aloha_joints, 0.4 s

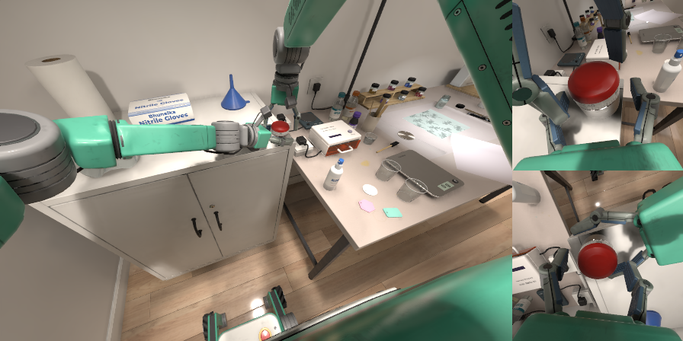R joints 137 -12 -9 87 20 -52 16, 571 -254 56, 0 1 -100, 45 90 1, 85. L joints 91 -4 69 71 34 4 66, 572 -256 21, 31 -88 -37, -94 -34 1, 92. Torso joints 269. Camera 121 -26 372, 65 -21 -73, -31 -95 0
[1.585, -0.078, 1.198, 1.236, 0.587, 0.062, 1.151, 0.79, 2.392, -0.218, -0.156, 1.526, 0.351, -0.908, 0.275, 0.73, 0.269]

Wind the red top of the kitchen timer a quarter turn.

[1.580, 0.039, 1.260, 1.402, 0.548, 0.143, 1.128, 0.79, 2.453, -0.223, -0.161, 1.510, 0.340, -0.977, 0.293, 0.73, 0.269]
